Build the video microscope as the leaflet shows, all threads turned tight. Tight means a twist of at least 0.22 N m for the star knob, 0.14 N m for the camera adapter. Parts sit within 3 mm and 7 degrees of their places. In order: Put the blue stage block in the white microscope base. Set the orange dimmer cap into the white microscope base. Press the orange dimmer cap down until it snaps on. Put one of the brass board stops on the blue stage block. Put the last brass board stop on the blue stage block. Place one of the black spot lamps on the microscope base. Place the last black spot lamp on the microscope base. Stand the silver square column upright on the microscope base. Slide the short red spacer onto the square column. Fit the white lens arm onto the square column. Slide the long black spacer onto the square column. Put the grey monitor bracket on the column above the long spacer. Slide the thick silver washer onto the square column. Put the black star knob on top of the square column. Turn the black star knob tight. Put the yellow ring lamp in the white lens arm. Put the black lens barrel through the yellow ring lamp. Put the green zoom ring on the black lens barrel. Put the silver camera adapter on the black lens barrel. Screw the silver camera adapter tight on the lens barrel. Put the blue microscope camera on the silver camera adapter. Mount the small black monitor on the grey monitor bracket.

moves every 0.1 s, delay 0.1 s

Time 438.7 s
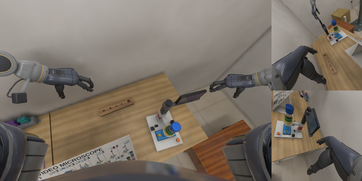C561 R617640326500600501407500536096t515488623i524604625m507606626r490540566l478539560e628566248 L440611311500600500407500464096t515512623i523398626m506393625r490459566l479461559e376575240 E500560

hold
hold
hold
hold
hold
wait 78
done
